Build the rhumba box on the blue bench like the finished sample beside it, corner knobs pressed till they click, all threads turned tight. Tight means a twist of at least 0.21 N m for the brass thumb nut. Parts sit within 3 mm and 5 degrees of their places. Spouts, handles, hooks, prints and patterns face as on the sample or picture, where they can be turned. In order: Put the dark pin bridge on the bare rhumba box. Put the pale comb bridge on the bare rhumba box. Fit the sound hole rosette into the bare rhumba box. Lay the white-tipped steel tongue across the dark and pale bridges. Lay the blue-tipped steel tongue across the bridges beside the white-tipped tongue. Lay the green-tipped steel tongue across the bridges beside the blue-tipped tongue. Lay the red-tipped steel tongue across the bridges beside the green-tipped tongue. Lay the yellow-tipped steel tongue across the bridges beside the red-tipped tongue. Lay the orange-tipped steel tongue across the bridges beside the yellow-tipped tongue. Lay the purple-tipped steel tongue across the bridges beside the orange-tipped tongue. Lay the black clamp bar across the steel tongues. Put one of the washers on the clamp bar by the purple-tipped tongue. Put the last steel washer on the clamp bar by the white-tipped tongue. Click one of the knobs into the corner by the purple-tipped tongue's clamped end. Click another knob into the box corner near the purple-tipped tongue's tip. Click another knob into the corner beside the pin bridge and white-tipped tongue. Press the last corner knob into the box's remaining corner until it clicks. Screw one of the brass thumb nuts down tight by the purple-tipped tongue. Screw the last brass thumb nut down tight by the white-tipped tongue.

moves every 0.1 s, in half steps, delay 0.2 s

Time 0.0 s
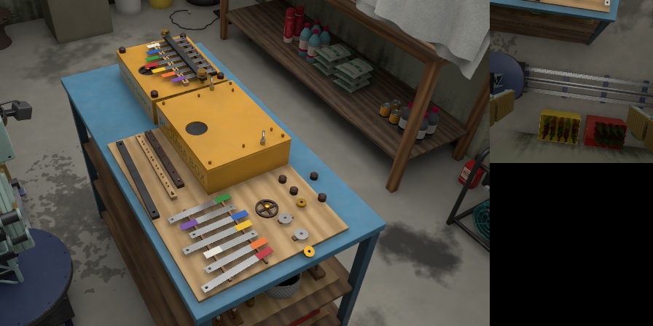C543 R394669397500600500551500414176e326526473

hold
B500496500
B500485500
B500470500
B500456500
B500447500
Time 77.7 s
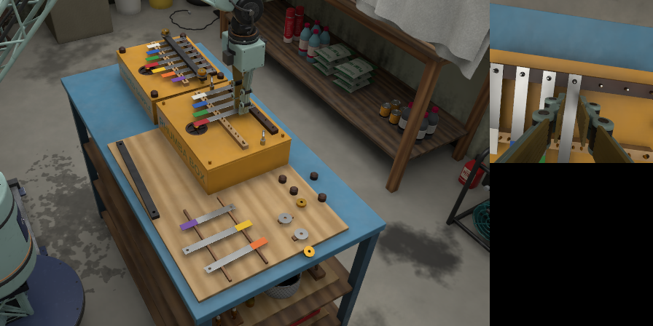C543 R500729566500600500551500414019e403589528

hold
R500496500
R500482500
R500466494
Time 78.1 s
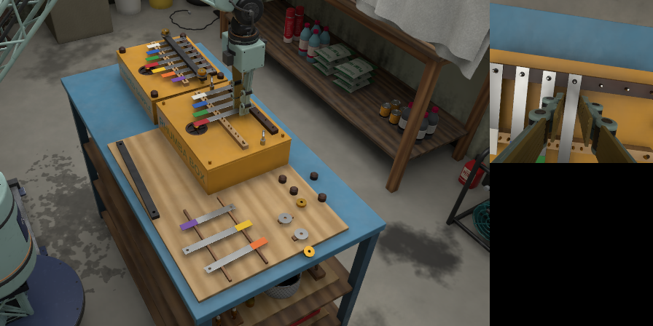C543 R500729566500600500551500414027e403589528

R495456470
R490460440
R485470407
R484480384501500502504
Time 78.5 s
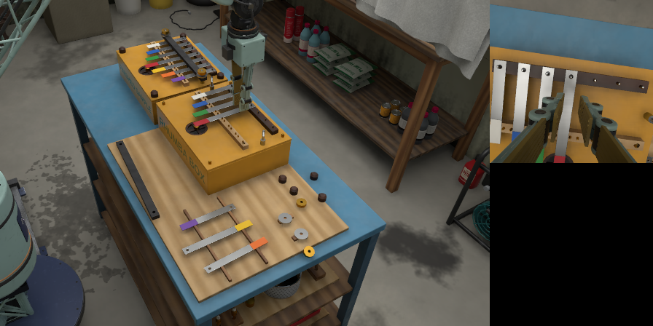C543 R500722562500600500551500414027e400587526

R480492370
R479500368
R477508369
R479514368
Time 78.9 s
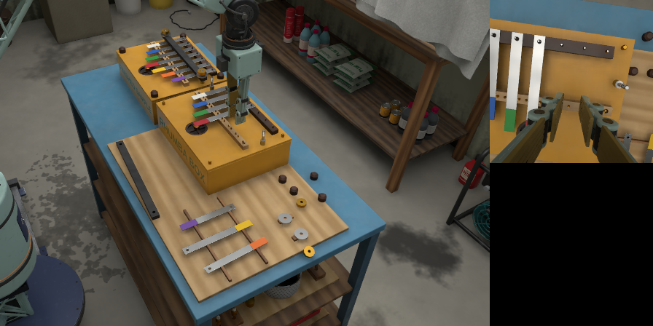C543 R496719539500600501551501414031e395580514

R479520368
R479522368
R480526370
R480530370
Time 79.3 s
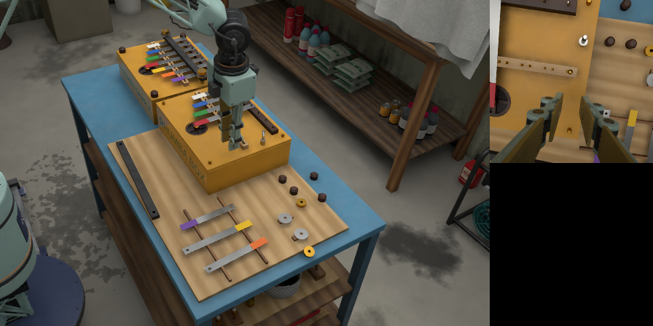C543 R492722512500600502551502414031e392576501

R481536372
R481540374
R482548378
R483554386
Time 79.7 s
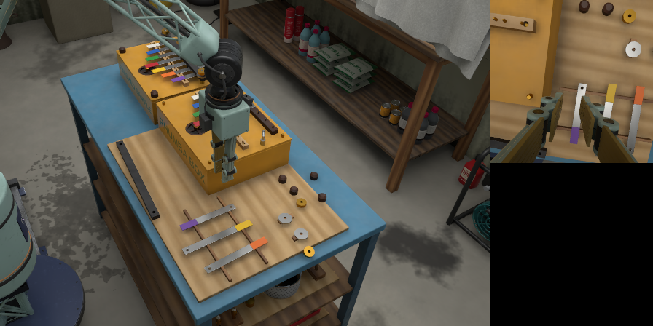C543 R488728486500600502551502414031e392575488

R485558400
R486560419
R493556442
R495554462
